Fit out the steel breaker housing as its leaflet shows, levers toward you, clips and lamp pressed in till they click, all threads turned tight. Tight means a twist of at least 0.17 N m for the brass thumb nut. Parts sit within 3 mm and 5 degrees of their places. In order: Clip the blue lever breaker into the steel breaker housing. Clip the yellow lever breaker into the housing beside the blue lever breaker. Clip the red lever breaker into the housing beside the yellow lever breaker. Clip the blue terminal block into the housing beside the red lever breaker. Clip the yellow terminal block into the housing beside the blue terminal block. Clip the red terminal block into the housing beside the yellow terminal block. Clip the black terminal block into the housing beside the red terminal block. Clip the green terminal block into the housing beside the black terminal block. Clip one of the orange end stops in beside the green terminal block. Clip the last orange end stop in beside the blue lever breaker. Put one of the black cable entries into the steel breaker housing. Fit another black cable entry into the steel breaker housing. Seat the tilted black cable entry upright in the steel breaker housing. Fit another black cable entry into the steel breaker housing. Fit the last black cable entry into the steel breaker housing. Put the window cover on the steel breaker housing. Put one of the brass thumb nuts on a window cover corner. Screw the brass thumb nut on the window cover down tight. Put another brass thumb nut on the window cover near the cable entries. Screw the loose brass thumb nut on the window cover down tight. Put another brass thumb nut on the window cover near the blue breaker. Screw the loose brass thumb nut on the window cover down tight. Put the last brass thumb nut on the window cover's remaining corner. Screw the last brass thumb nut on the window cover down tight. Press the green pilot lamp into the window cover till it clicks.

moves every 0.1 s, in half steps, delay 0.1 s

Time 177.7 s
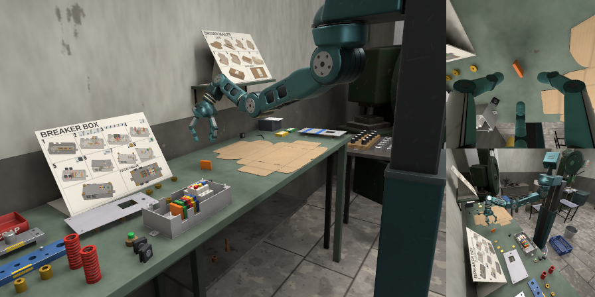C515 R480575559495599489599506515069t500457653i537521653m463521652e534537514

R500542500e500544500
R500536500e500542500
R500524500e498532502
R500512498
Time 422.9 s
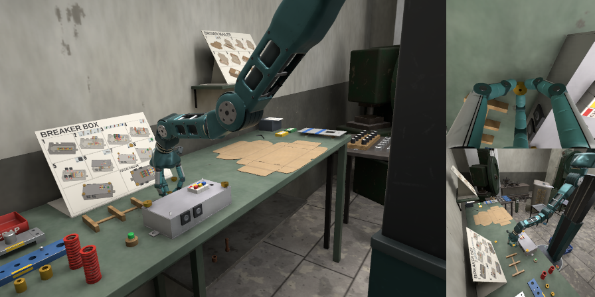C515 R452596477500600500560500420019t500483652i515508652m484509652e512524421

hold
R500500500
hold
R500496500
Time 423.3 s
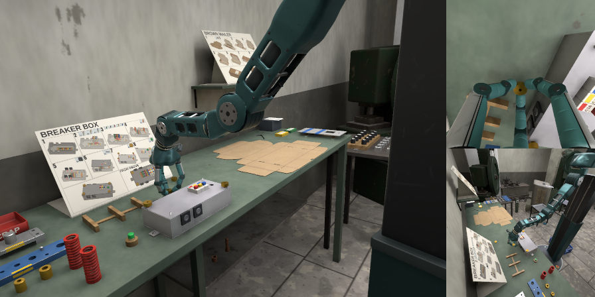C515 R452595477500600500560500420019t500483652i515508652m484509652e512524421

R501478502
R507460505500504500500
R531446511499510503500
R559442517500516504500
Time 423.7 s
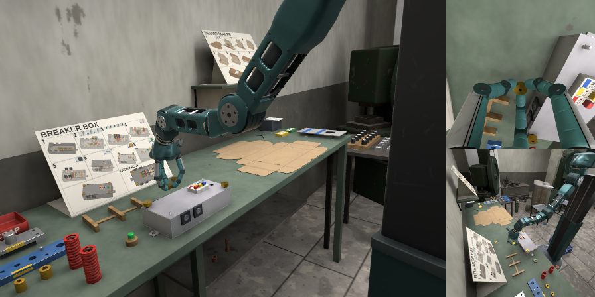C515 R454588478500600500558500418019t500483652i515508652m484509652e514526420

R582450522499522503500
R594464525500524500500
R586476522499524498500
R572484516500520496500
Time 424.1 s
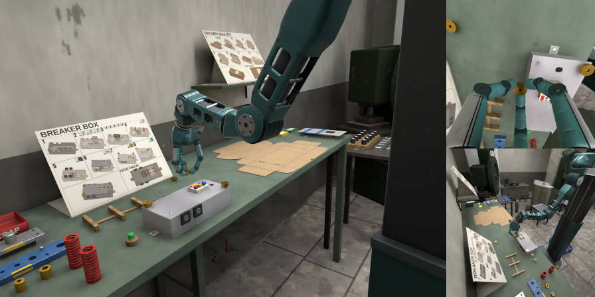C515 R472580482498600500543501410019t500483652i515509652m484509652e524532418

R549494512500514496500
R534504509498510496500
R517504507
R505502502
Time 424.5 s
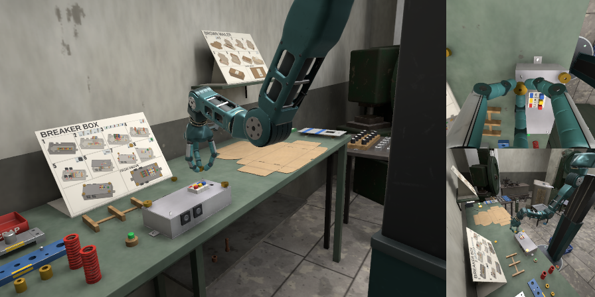C515 R480579484500600499536499407019t500483652i515508652m484509652e527533418

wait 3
R500500500
hold
hold
R501512502
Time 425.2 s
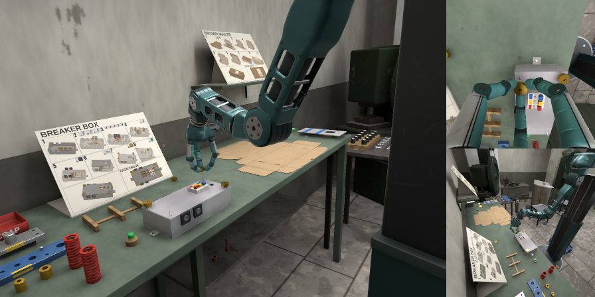C515 R480579484500600499536499407019t500483652i515508652m484509652e527533418

R501524502503500501500t500508496i490495496m510493495
R503528501
R502522499
R500518500
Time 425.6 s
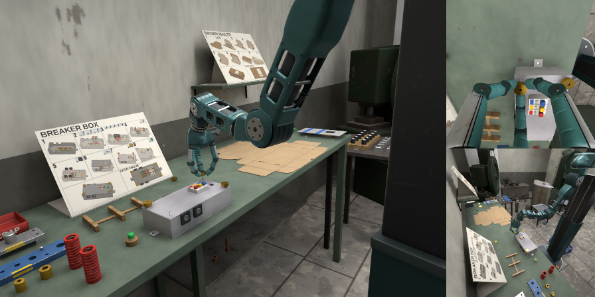C515 R480584485500600501536500407019t500483652i515509652m484509652e528534417

R500514500t500505498i493497497m507495497
R500508500i493497497m507495497
Ri493497497m507495497
Ri493497497m508495496
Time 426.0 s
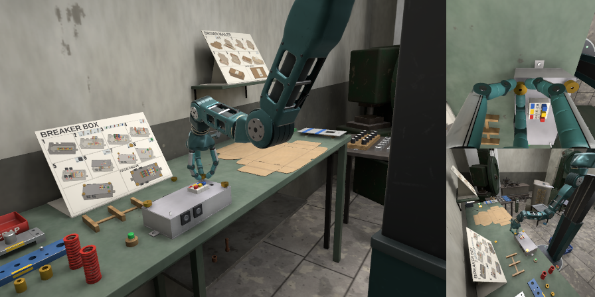C515 R480586485500600501536500407019t500483652i515509653m483510652e528534417

R500500500
hold
hold
R500502500
R500506500
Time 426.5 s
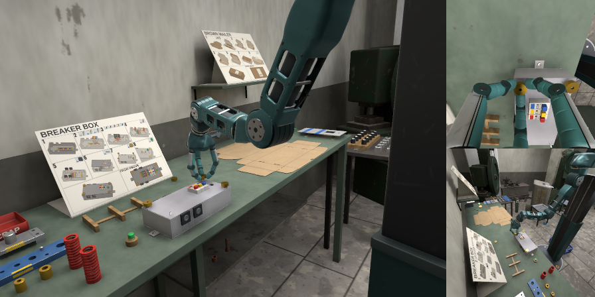C515 R480586485500600501536501407019t500483652i515509653m484510652e528534417

R500508500
R500506500t500504498i495498497m506496497
R501504502t500501499i498499499m502499499
R501502502t500499500i501500500m499500500
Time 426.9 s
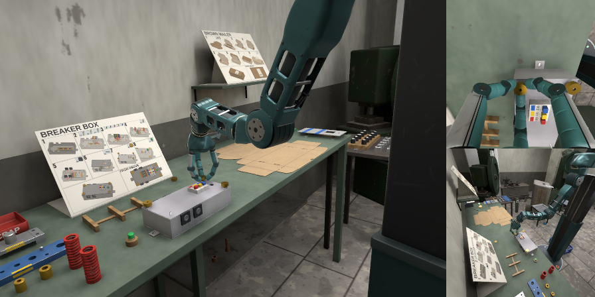C515 R480588485500600501536501407020t500482652i515509652m483510652e528534417

Rt500499500i501501500m499501500
Rt500498500i502501500m499501500
Rt500497500i502501500m498501500
Rt500494500i506503500m495503500
Rt500494500i506503500m494503500
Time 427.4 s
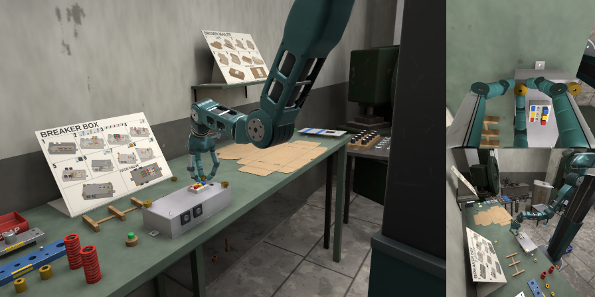C515 R480588485500600500536500407027t500478652i518510652m480512652e528534417

Rm497502500
hold
R502500499
R508496494
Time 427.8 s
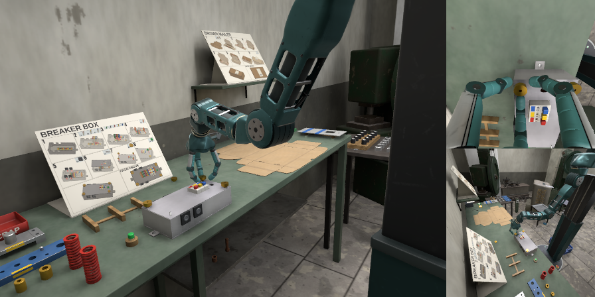C515 R480588485500600501536501407036t500474652i523513652m477513652e528534417

R516494492
R515494508
R511498533
R496500556
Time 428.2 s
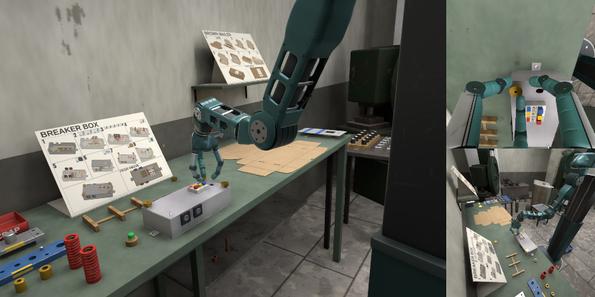C515 R483587486500600500536500407039t500474652i523513652m473515653e529534418

R486500568m504498499
R507500560m511494497
R534500534m513493497
R530500493m505497499
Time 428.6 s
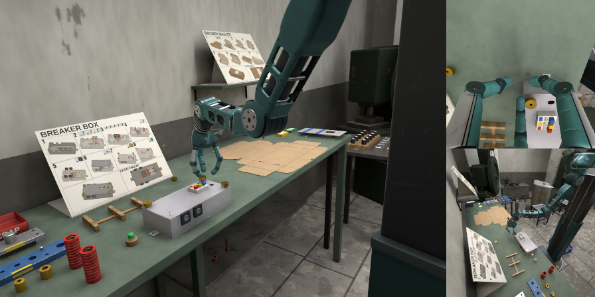C515 R484587497500600500536500407036t500474652i523513652m477513652e527530425

R509498457m501500500
R505498436m498501500
R508502430m495503501
R491506448m491505504
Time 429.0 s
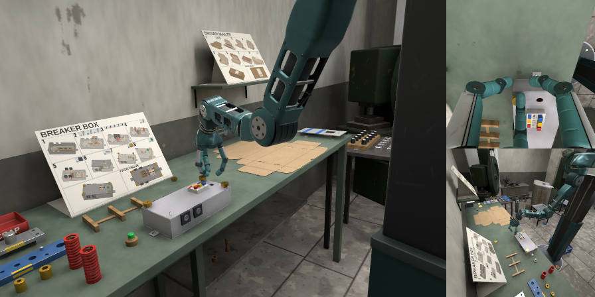C515 R487587487500600501536501407030t500474652i523513652m485509649e532535416

R465504478m489506504
R474502511m497502501
R492500536m501500500
R494500557
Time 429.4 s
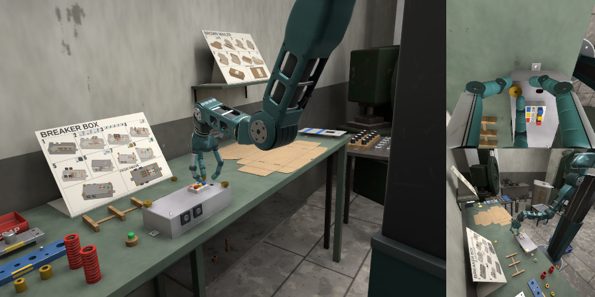C515 R483587486500600500536500407039t500474652i523513652m473515653e529534418

R490498566
R510498558m510494497
R536500533m512493496
R530500493m504497499
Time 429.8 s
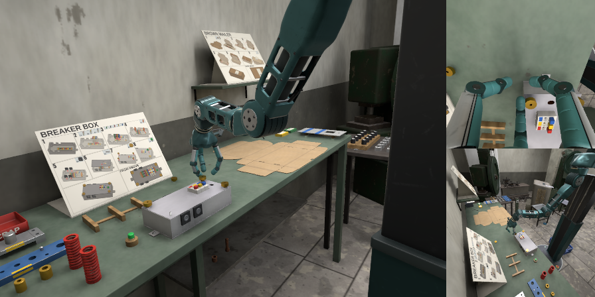C515 R484587497500600500536500407035t500474652i523513652m478513652e527530425

R509500457m500500501
R504498435m498501501
R508502430
R490506447m490506503
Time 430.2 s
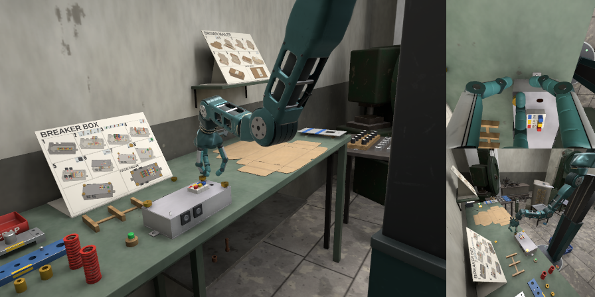C515 R487587487500600501536501407030t500474652i523513652m485509649e532535416

R467504477m489507504
R474502511m496502501
R492502536m500500501
R494500557m502499500
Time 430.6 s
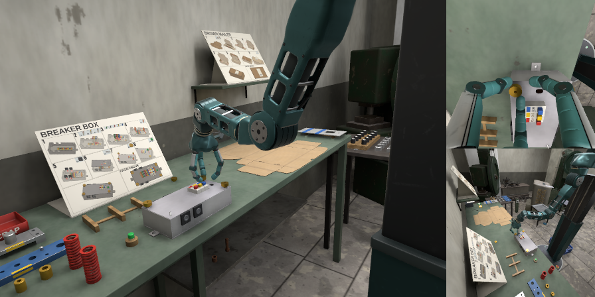C515 R483588486500600500536500407039t500474652i523513652m473516654e529534417

R490498566
R510498558m510494497
R536500533m512493496
R529500494m505497498
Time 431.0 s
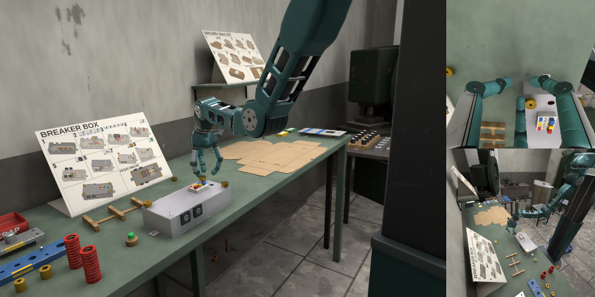C515 R484587497500600500536500407036t500474652i523513652m477513653e527530425

R509500457m501500500
R504498435500500500500m498501501
R510502429
R490506447m490506504
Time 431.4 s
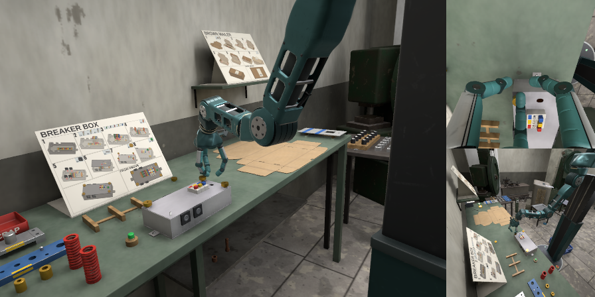C515 R487587487500600501536501407029t500474652i523513652m485508649e532535416

R465504473m488507504
R469500494m496502501
Rm500500499
Rm502499499
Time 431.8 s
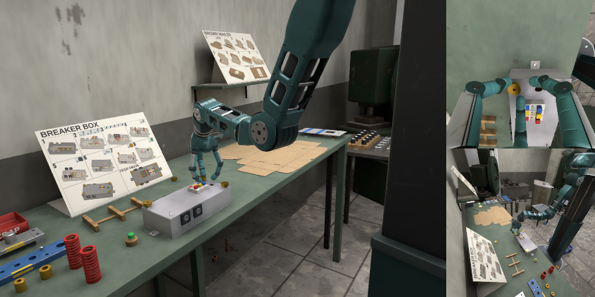C515 R482587483500600500536500407037t500474652i523513652m476514653e530535415

R502500499
R501500502
R503500519
R504500538
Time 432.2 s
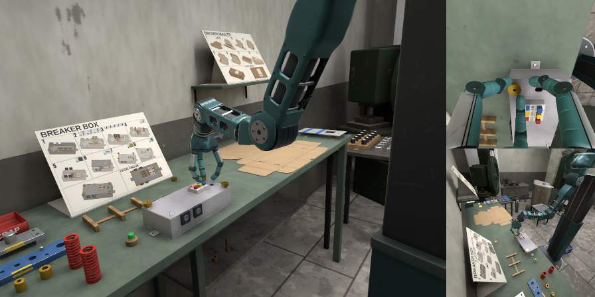C515 R483587484500600500536500407036t500474652i523513652m477513652e529535416

R496500556
R488498567
R510502558m510494498
R537502535m512493497
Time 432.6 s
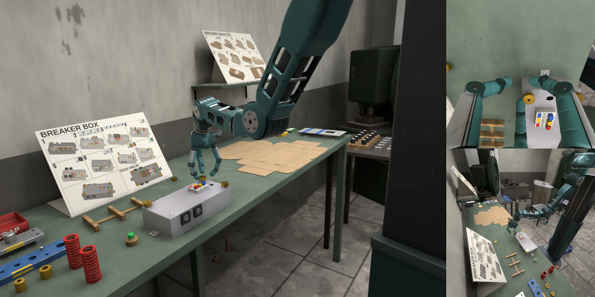C515 R482587495500600500536500407038t500474652i523513652m474515653e526529425

R530500493m504497499
R509498457m501500500
R504498435m498501501
R507502428
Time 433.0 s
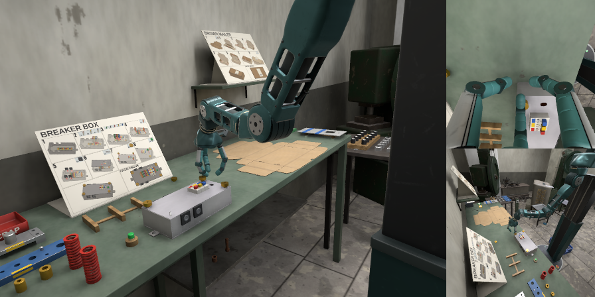C515 R486586491499600501536501407030t500474652i523513652m485509649e530533419

R490508447m491505504
R467506477m489506504
R473500514m496502501
R493500538m500500499
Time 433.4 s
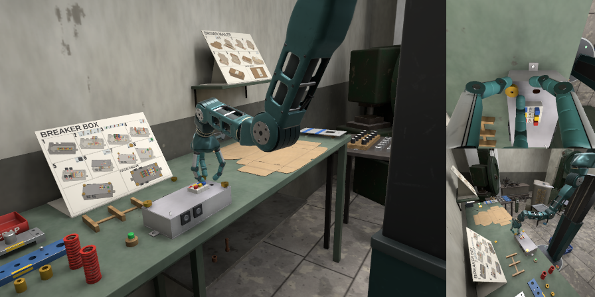C515 R483587484500600500536500407037t500474652i523513652m476514653e530535416

R494500557m501499499
R490498566m505497499
R512500557m510494498
R536502533m512493497
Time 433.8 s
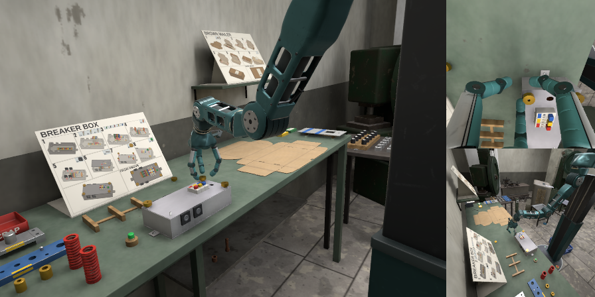C515 R482587496500600500536500407038t500474652i523513652m474515653e526529425

R529502494m504497499
R507498458m501500500
R504498435m498501500
R509502427m495503501
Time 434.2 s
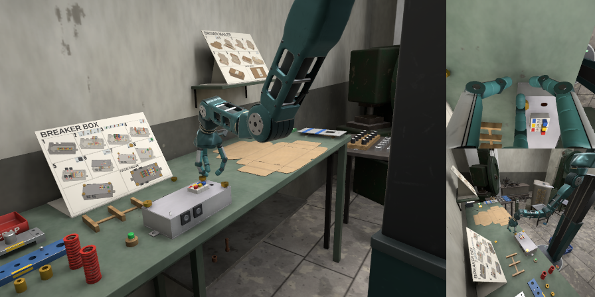C515 R486587491500600501536501407029t500474652i523513652m486508649e530533419

R492506446m490506504
R467504477m488507505
R473502514m497502502
R493502538
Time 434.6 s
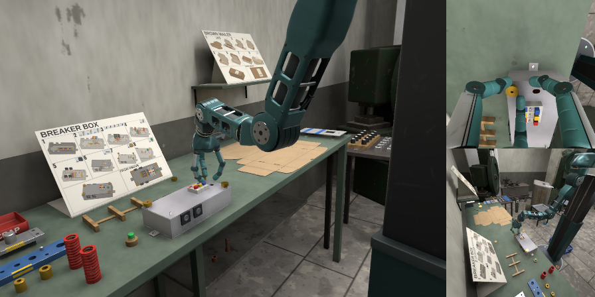C515 R483588484500600500536500407037t500474652i523513652m475514653e530535416

R496500556m502499499
R490498566m505497498
R510500558m511494497
R536502533m513493496
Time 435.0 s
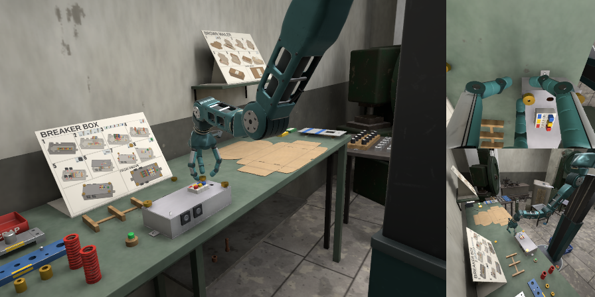C515 R482588496500600500536500407038t500474652i523513652m474515653e526529425

R529502491m504497499
R507498458m500500501
R505498436m498501501
R510502429m495503502
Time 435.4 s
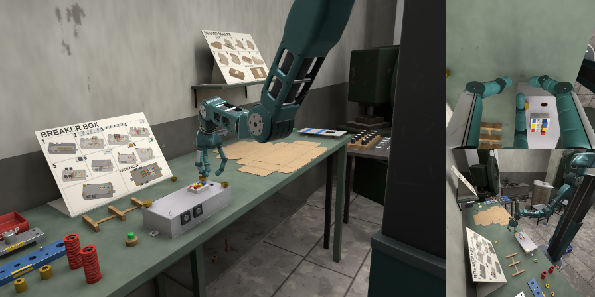C515 R486587491500600501536501407029t500474652i523513652m486508649e530533419

R492506446m489506504
R466506475m488507504
R473502512m496502501
R493502538m501500500
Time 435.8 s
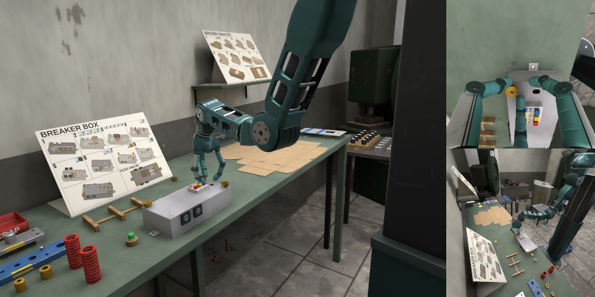C515 R483588484500600500536500407037t500474652i523513652m475514653e530535416

R494500557
R490498566m505497499
R512500557m510494497
R536502533m512493496
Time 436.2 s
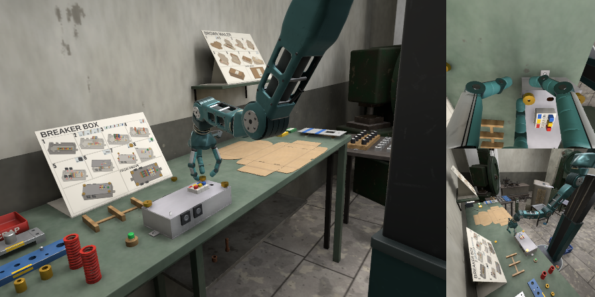C515 R482588496500600500536500407038t500474652i523513652m475515653e526529425

R528500492m505497498
R507498458m500500501
R505498436m498501501
R510502429m495503502
